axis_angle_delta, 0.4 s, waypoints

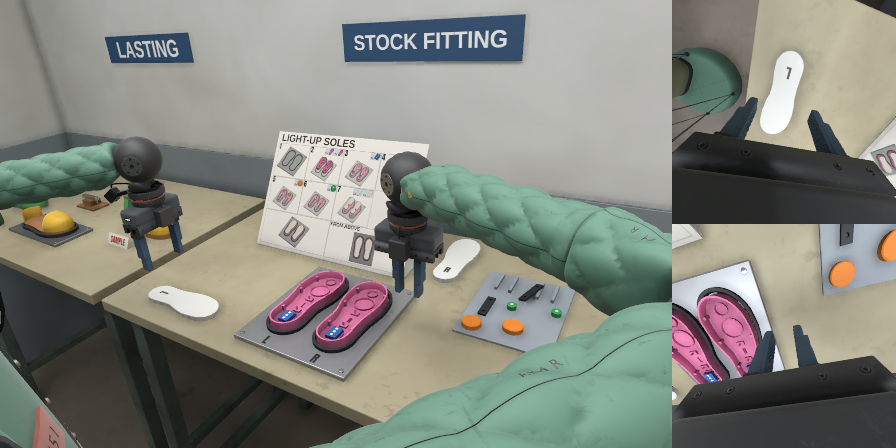R 722 124 87, -1 0 -100, 33 -94 0, 27. L 418 537 114, 0 0 -100, 92 38 0, 71. Base. Camera 190 -419 574, 52 74 -42, 79 -61 -8

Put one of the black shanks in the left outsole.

right position: 12.3 -5.4 -2.1; rotation: -0.33 -0.59 -0.74 0.7
left position: -0.1 0.0 0.0
